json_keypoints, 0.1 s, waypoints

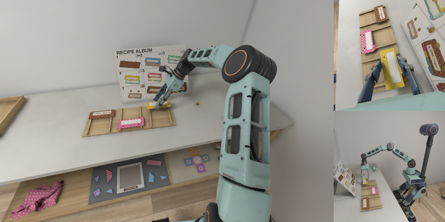R 637 114 67, -3 57 -82, 100 6 0, 55. Base. Camera 3 127 579, 73 -7 -68, -10 -99 0
{"arm": {"points": [641.1, 44.8, 165.5, 599.9, 111.2, 67.1, 674.5, 115.8, 67.4]}, "base": [0.0, 0.0, 0.000]}

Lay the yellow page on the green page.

{"arm": {"points": [641.1, 45.0, 168.4, 602.8, 111.6, 70.1, 671.2, 116.0, 70.3]}, "base": [-0.4, 0.3, 0.000]}
